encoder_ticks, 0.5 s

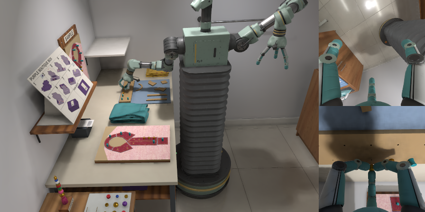R joints -46 -1 97 91 72 -84 -39, -276 -613 43, -1 -41 -91, 85 -48 21, 10, tips 0 -14 131, 11 6 131, -11 6 131. L joints -4 128 25 125 -79 99 -79, 307 330 481, 0 0 -100, 0 -100 0, 142, tips 0 82 147, 71 -41 147, -71 -41 147. Torso joints 480. Base. Camera 1600 -279 1073, -84 -2 -55, 1 100 -5
1522,2038,3154,3079,2866,1092,1600,10,0,-14,131,11,6,131,-11,6,131,2000,3500,2327,3466,1144,3176,1152,142,0,82,147,71,-41,147,-71,-41,147,480,0,0,2048

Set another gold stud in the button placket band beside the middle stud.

1504,2036,3151,3162,2892,1024,1693,0,0,-11,129,8,4,129,-8,4,129,2000,3499,2327,3466,1144,3176,1152,142,0,82,147,71,-41,147,-71,-41,147,480,0,0,2048
